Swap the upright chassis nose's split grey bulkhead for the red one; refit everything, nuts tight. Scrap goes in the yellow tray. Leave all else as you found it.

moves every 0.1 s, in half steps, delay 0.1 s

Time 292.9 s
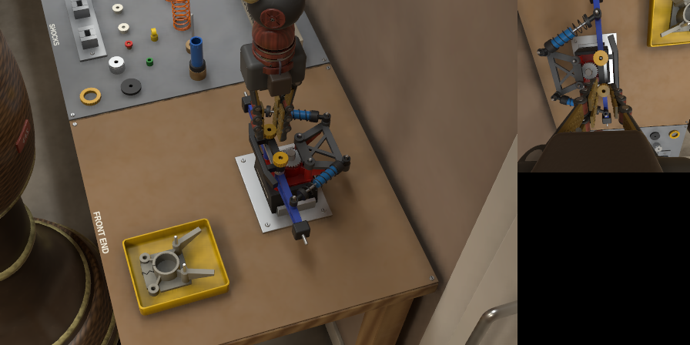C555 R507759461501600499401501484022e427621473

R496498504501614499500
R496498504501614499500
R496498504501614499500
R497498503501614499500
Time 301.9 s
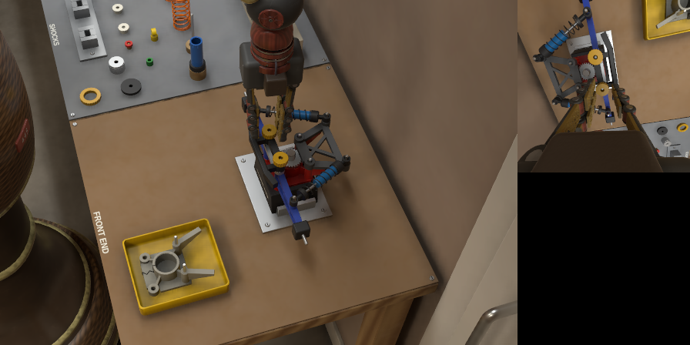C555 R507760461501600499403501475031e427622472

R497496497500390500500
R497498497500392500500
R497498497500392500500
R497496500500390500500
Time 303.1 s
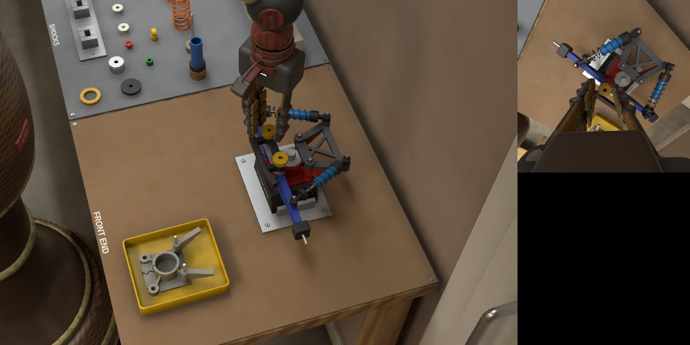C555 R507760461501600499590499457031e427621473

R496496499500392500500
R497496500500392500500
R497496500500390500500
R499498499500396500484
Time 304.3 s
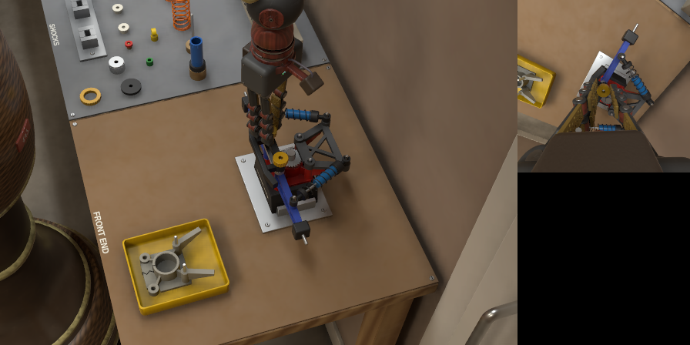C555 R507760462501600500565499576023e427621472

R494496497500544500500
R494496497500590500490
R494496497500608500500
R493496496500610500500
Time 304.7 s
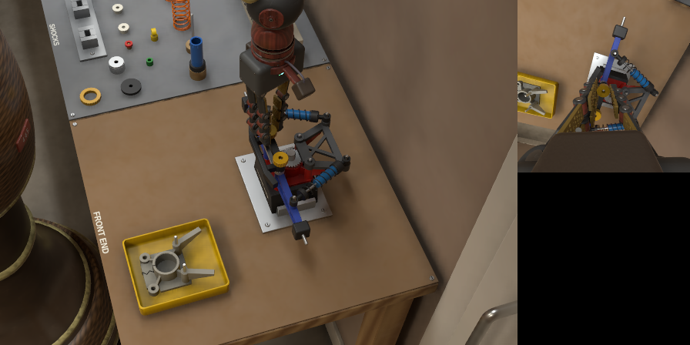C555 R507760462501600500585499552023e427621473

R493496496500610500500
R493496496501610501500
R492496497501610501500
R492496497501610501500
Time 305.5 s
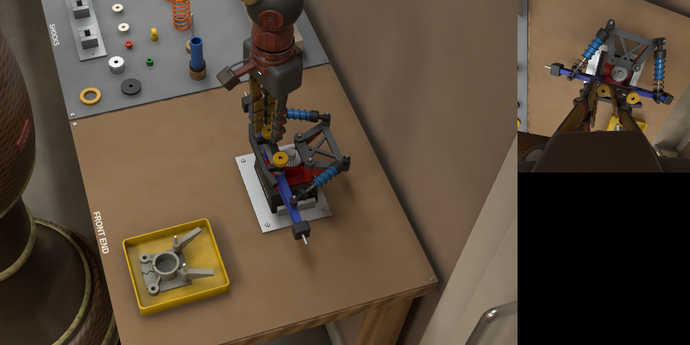C555 R507760461502600500550499413022e426621472

R492496500500610503500
R492498500501610501500
R490498501501610501500
R490498501501610501500
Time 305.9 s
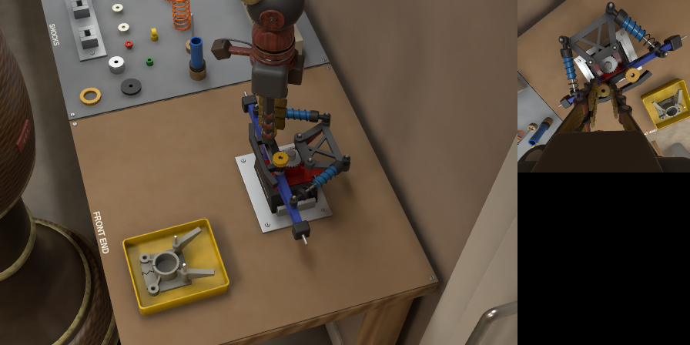C555 R507760461502600499473500404022e427621472

R493498501501610501500
R493498501501608501500
R493498501501596501500
R494498500500582500500
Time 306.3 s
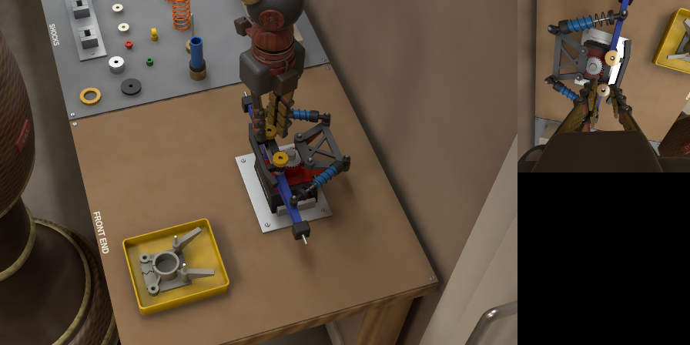C555 R507760461501600499413501451022e427621473

R493498499500572500500
R494498497500570500500
R493498496501572501500
R492498497501570501500
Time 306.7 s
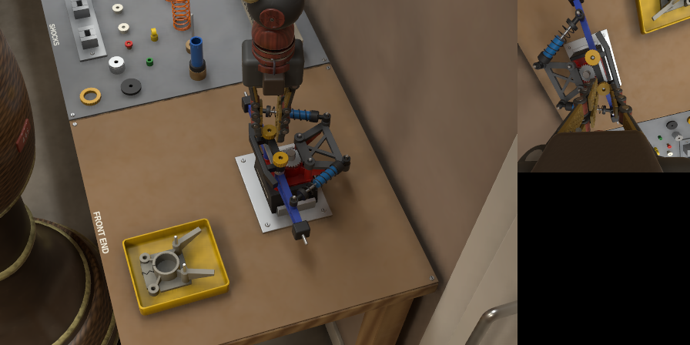C555 R507760462501600499400501502022e427622473

R492498497500554500500
R492498497500536500500
R492498497500528500500
R492498497500528500500
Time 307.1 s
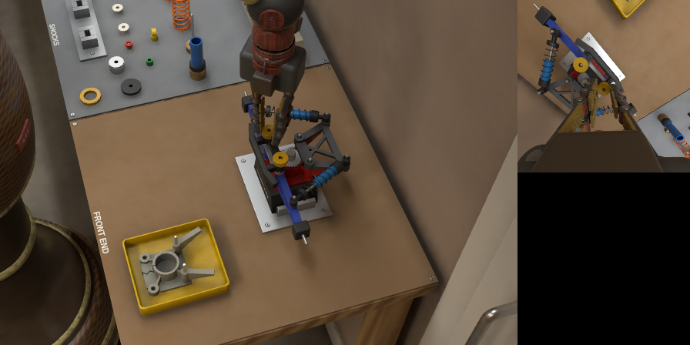C555 R507760462502600500407502538022e427621472

R492498497500528503500
R492498497500528503500
R492498497500528503500
R492498497500528500500
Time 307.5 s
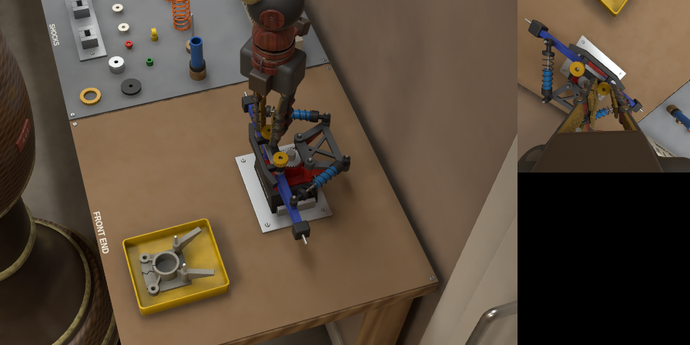C555 R507760461501600500415501553022e427621472

R492498497500528500500
R492498497501528501500
R492498497500528503500
R492498497500526503500
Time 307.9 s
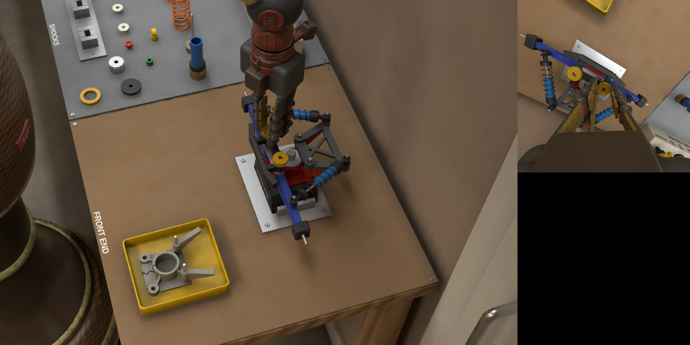C555 R507760461502600500425501566022e427621472

R493496499500518500500
R494496500500508500500
hold
hold
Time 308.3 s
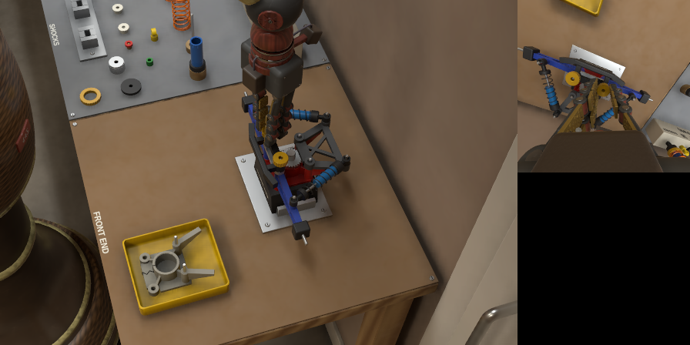C555 R507760461502600500433501574022e427621472

R497496500500500500500
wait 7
R497496500500500500515
R496496499500502500500
R494496500
hold
hold
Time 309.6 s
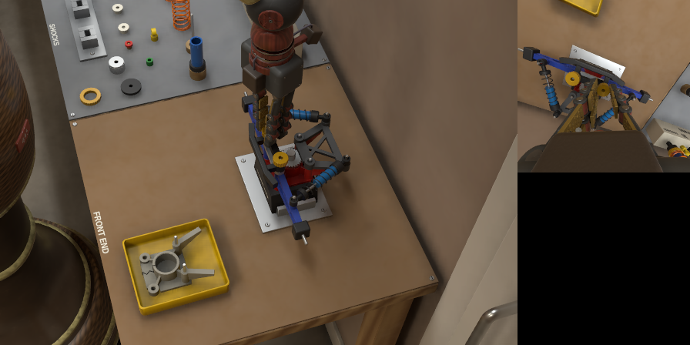C555 R507760461502600500433501575022e427621472

hold
hold
hold
hold
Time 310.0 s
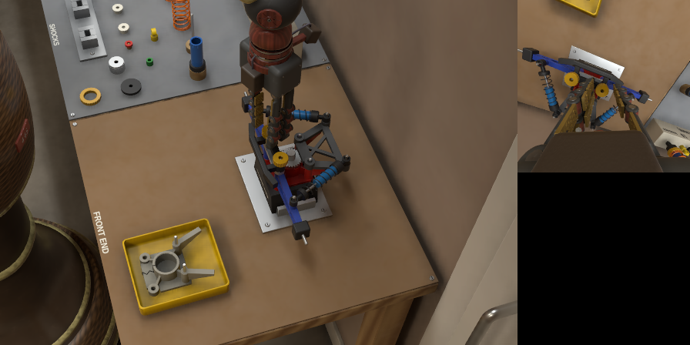C555 R506760462501600500434501575037e427621473

hold
R497494497500500500540
R497474497500496500540
R499454499500488500540
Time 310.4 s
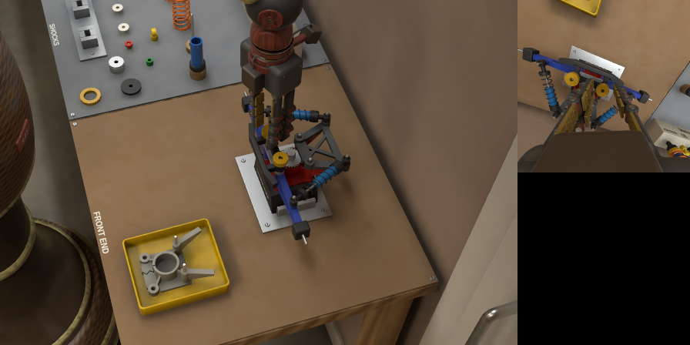C555 R506759461501600500434501575037e427621473

R497446497500464500540
R496454496501440501540
R497462492501426501540
R501466490500424500540
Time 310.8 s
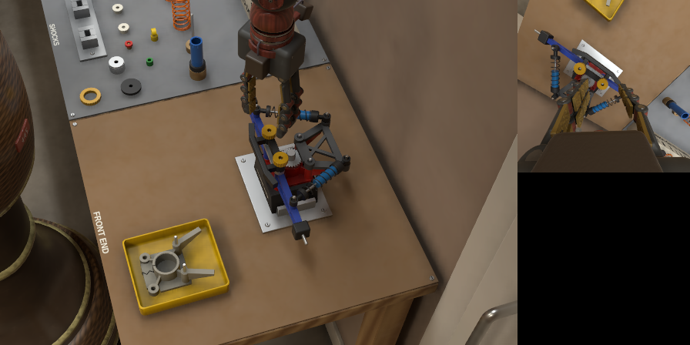C555 R506749461501600500413501550062e423617473

R501470490500424500540
R499472490500426500540
R497474489500426500536
R497476489499424501500
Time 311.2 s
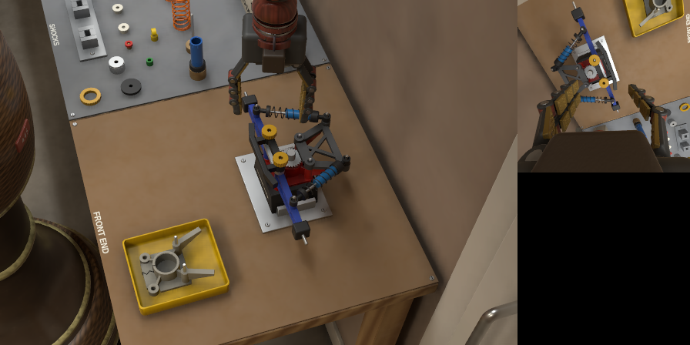C555 R507744459501600500400501496097e421615472

R497476489499424501500
R500476489500426500500
R500476486500426500500
R500478486500426500500
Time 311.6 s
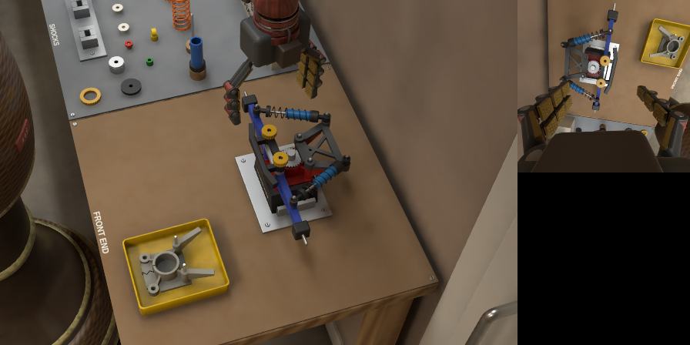C555 R507739457501600500418501443120e419613472

R500478483500426500500
R500478483500426500500
R499476482500426500500
R500476480500424500500
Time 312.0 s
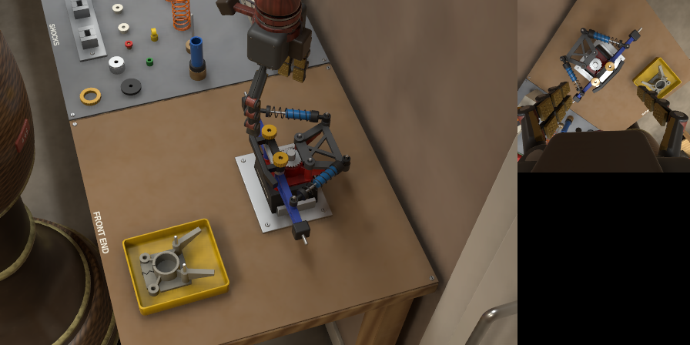C555 R507735454501600500460500408120e418612471

R501476476500424500500
R501480473500428500500
R501488473500440500500
R500496477500454500500
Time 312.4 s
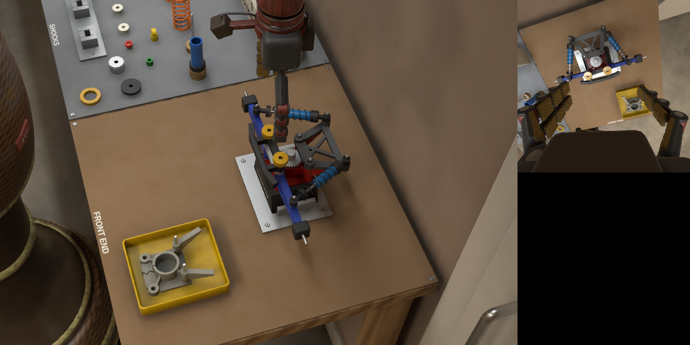C555 R508731449501600500514500401120e417611469

R500500486499474501500
hold
hold
hold
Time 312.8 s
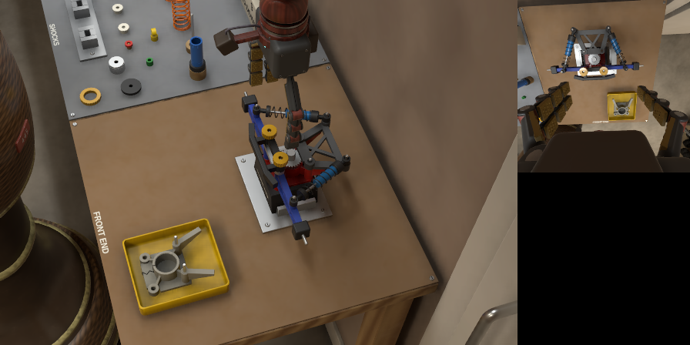C555 R509731446500600500530500405120e418612467

hold
hold
hold
hold
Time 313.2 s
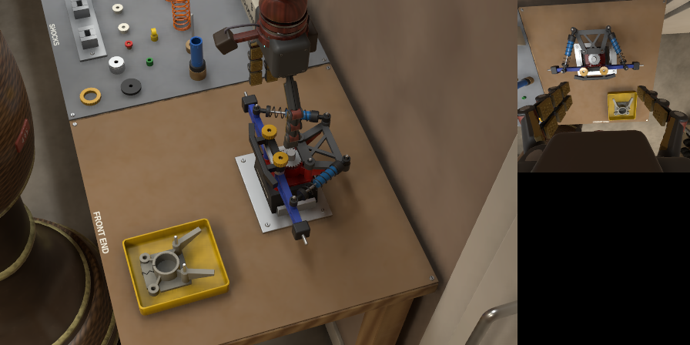C555 R509731446500600500529499404120e418612468

hold
hold
hold
hold
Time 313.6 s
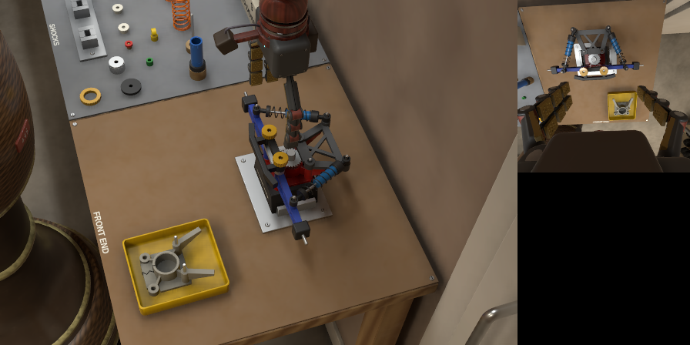C555 R509731446500600500529499404120e418612468

done
